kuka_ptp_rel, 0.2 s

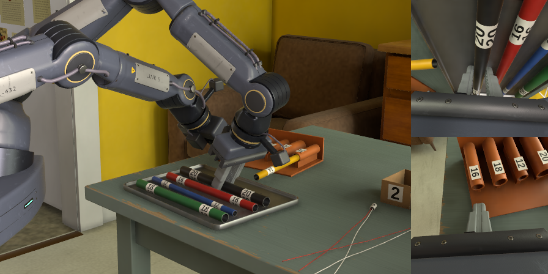R joints -54 95 9 34 -35 27 17, 464 458 799, 37 57 -73, 84 -54 1, 0. L joints -3 58 -2 72 -34 82 -18, 500 250 801, -40 30 -87, -62 -79 1, 19. Torso joints 455. Camera 737 -1012 1236, -20 94 -26, 98 21 0

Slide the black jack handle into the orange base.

R: GRIP(0.3)
L: PTP_REL {A1 0.00, A2 -0.03, A3 0.00, A4 0.05, A5 0.00, A6 -0.02, A7 0.01}
L: GRIP(0.5)
